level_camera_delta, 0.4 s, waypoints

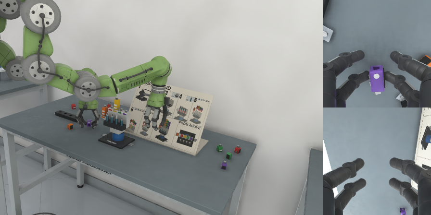R 19 513 1148, 0 100 0, 48 0 88, 38, tips 19 -27 146, 18 27 147, -18 27 146, -18 -27 147. L -324 645 1373, 1 100 -1, -100 1 -3, 39, tips 18 27 147, 18 -27 147, -18 -18 146, -18 18 146. Base. Camera 1442, 3 35 94, 100 -9 0

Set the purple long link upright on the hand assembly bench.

R500500500500500500499i500500500m500500500r500500500 L501510500498500500501t500500500i500500500m500518492r500480492 B500500500
